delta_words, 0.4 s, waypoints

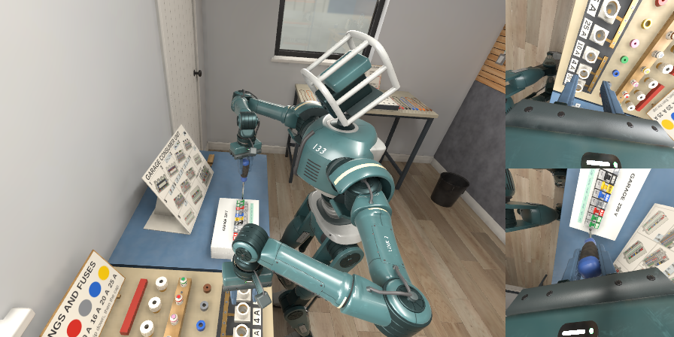R 7 614 855, 0 100 0, -87 0 -50, 29. L 20 652 361, -2 100 0, -99 -2 -16, 42. Base. Camera 847, 4 58 81, 100 -6 0

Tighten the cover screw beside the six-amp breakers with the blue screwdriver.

R right 1 up 1 away 3 ccw 53 close 29 L right 0 B500500500
